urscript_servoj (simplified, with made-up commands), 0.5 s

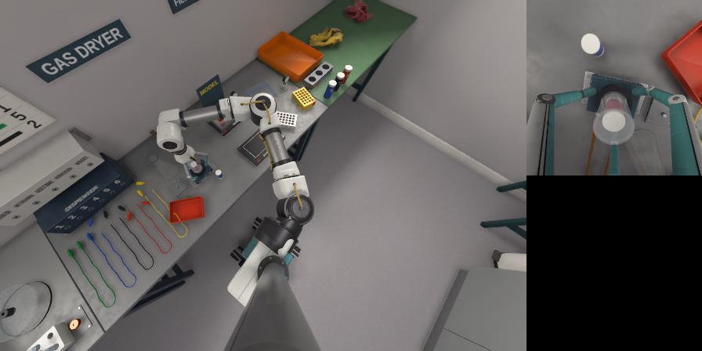R joints 109 41 -102 92 -79 88 164, 550 -140 57, 0 0 -100, 41 91 0, 78, tips 0 -46 199, 39 23 200, -39 23 200. Torso joints 314. Camera 67 -53 891, 21 -29 -93, -81 -59 0
servoj([1.9011, 0.7126, -1.7719, 1.6025, -1.3760, 1.5381, 2.8621])
rq_move(141)
set_thumb([0.000, -0.046, 0.199])
set_index([0.039, 0.023, 0.200])
set_middle([-0.039, 0.023, 0.200])
set_torso([0.314])

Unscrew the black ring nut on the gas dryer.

servoj([1.8934, 0.7156, -1.7745, 1.6103, -1.3825, 1.5297, 2.8655])
rq_move(172)
set_thumb([0.000, -0.036, 0.199])
set_index([0.030, 0.018, 0.199])
set_middle([-0.030, 0.018, 0.199])
